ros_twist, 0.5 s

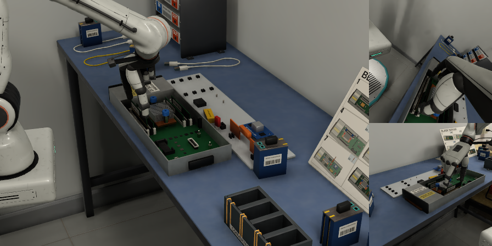R 441 116 963, 6 1 -100, -24 97 0, 73, tips 21 3 177, 21 130 178, 9 64 90, -14 60 80, -31 59 72. Base. Camera 286 -1494 1805, 16 86 -49, 98 -19 -2

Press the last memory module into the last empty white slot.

twist: {linear: {x: 0.002, y: 0.002, z: -0.005}, angular: {x: -0.03, y: 0.12, z: 0.00}}
gripper: {position: 0.058}
thumb: {thumb_x: 0.000, thumb_y: 0.000, thumb_z: 0.000}
index: {index_x: 0.000, index_y: 0.000, index_z: 0.000}
middle: {middle_x: 0.000, middle_y: 0.000, middle_z: 0.000}
ring: {ring_x: 0.000, ring_y: 0.000, ring_z: 0.000}
little: {little_x: 0.000, little_y: 0.000, little_z: 0.000}
cmd_vel: {linear: {x: 0.000, y: 0.000}, angular: {z: 0.000}}
